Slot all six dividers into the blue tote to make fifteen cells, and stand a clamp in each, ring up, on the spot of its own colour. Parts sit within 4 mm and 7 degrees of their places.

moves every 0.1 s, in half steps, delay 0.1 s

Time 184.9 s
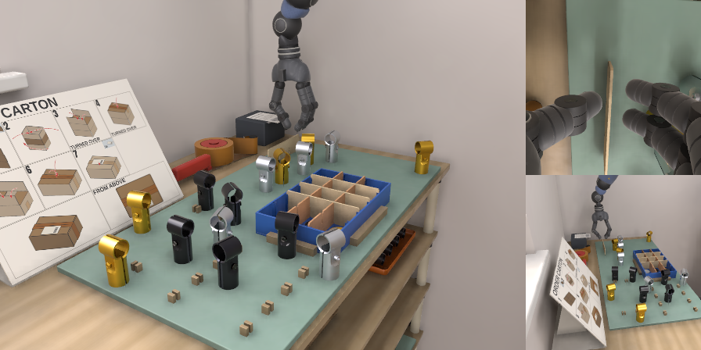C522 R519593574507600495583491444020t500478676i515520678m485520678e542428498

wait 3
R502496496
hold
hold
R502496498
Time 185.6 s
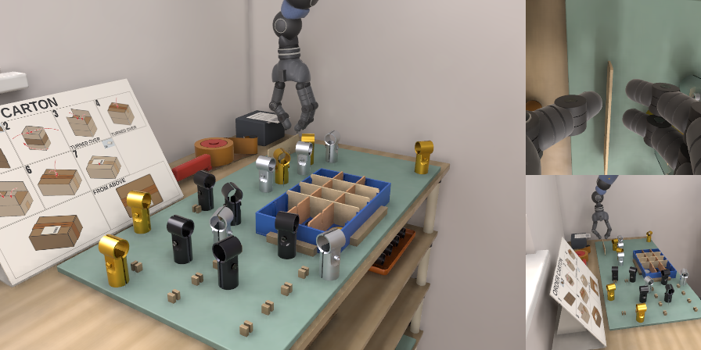C522 R519593574507600495583491444020t500478676i515520678m485520678e542427498

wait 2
R502518500t500501499i500498499m500498499
R502536500t500506498i500495498m500495498
R504542498t500504500i500495500m500495500
R502532500
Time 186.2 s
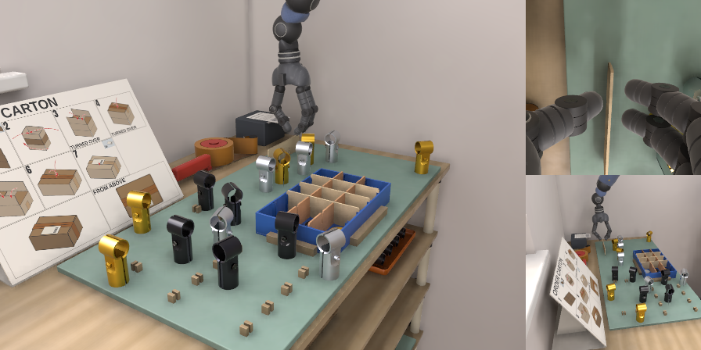C522 R519598574507600495583491444014t500481675i515518677m485517677e541432500

R502520498t500502502i500497501m500497501
R502508498t500503501i500495500m500495500
Rt500505500i500495500m500495500
Rt500506500i500495500m500494500
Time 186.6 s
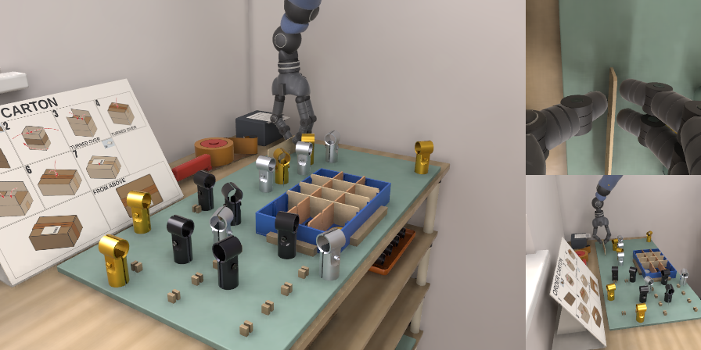C522 R519602574507600495583491444006t500484677i515513678m485513678e541435500

Rt500505500i500495500m500495500
Rt500502499i500498499m500498499
Rt500510495i500492496m500492496
Rt500520489i500485492m500485492
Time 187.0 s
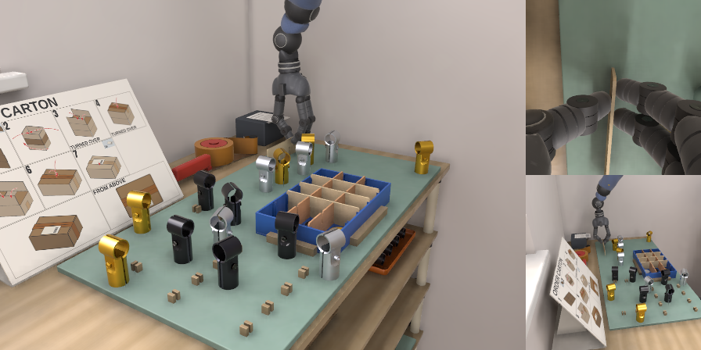C522 R519602574507600495583491444000t500487677i515510678m485510678e541435500

R502494498t500525486i500481490m500481490
R502468496500498502500t500523487i500482491
R501438492500496502500
R500406480500492500500t500523488
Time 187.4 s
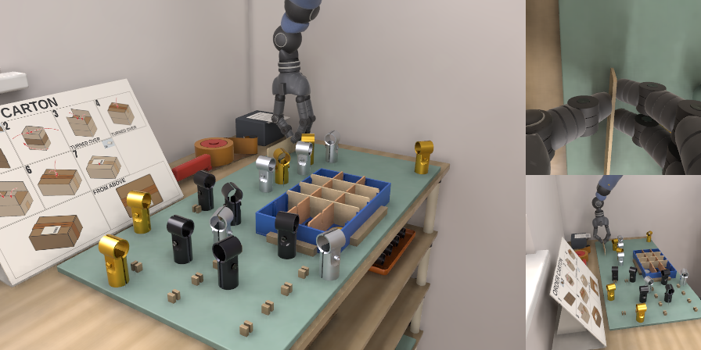C522 R519598574507600495583492445000t500489676i515509677m485508677e541430499

R499390462500486498500
R495390437500476500500
R493404415500466500500
R491430395500458498500e475438416
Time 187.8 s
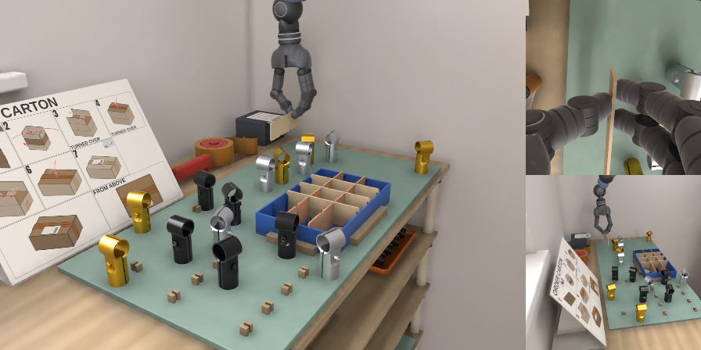C522 R519577564507600497590493457000t500489676i515509677m485508677e541409485

R488454383498454498500e469454409
R489476373498450498500
R487490370498448498500
R489504371498448498500
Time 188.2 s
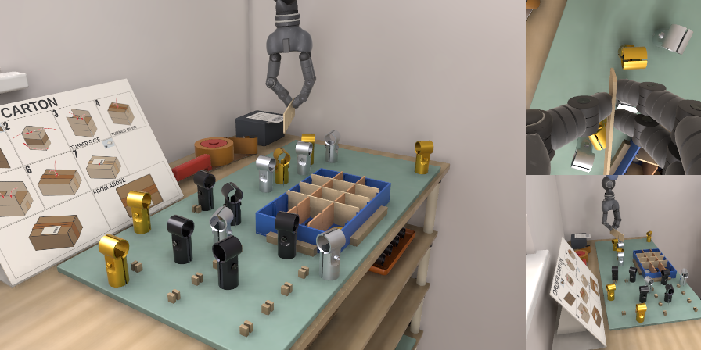C522 R516569539508600500599492490000t500489676i515509677m485508677e535398464

R490512373498448500500
R490518373498448500500e471502419
R490520375498448500500e469508417
R490524375500450498500
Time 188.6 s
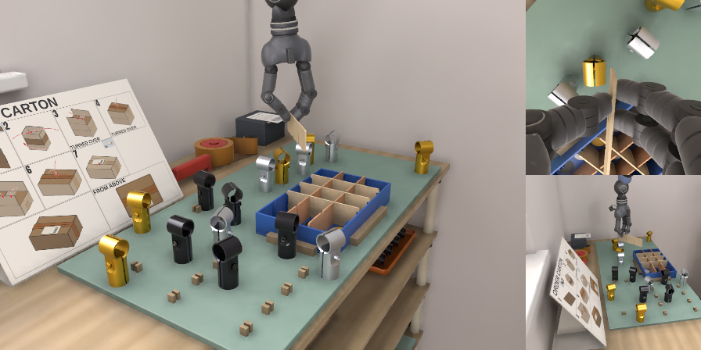C522 R513573512508600503596492527000t500489676i515509677m485508677e529395444

R490524375500450500500
R490526375498450500500e478514424
R492528377498450500500e487508445
R492530379498452500500e499498484
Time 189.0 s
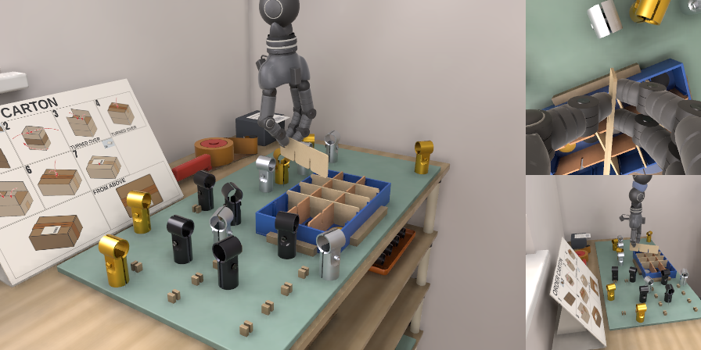C522 R510579486507600506579491560000t500489676i515509677m485508677e526395427

R491530389498454500500e505494514
R495526417500466500500e502504526
R496522446500478500500e499508534
R500514470500488500500e496514526
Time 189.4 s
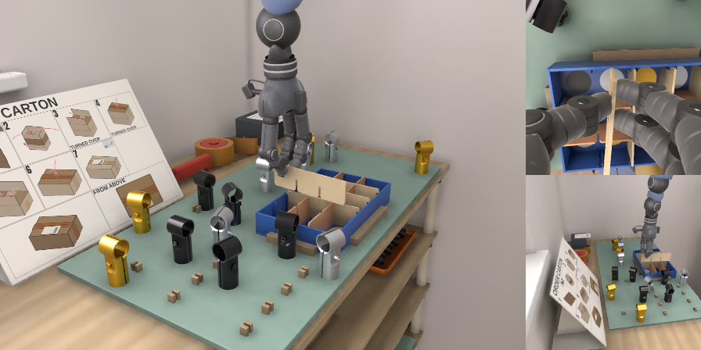C522 R508585465505600508559491580000t500489676i515509677m485508677e527394431

R501508488e493514513
R502500496e494512505
Re496510506
R504496500
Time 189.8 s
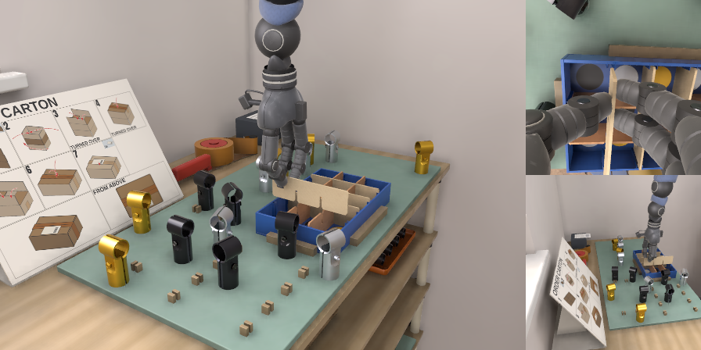C522 R508587463505600508556491583000t500489676i515509677m485508677e527394431

hold
hold
hold
hold
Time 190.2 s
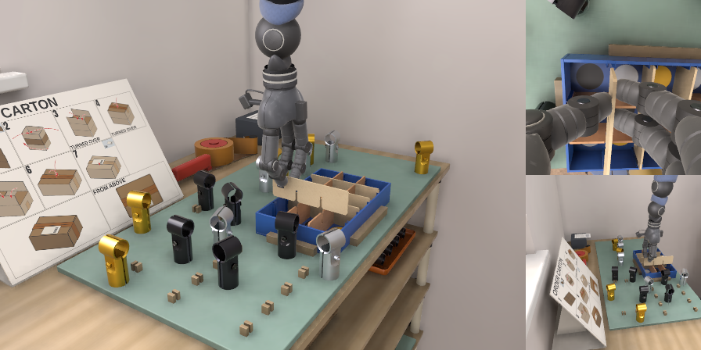C522 R508587463505600508556491582000t500489676i515509677m485508677e527395432

R504498502
hold
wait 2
R504498500498498500500
R504504500498498502500
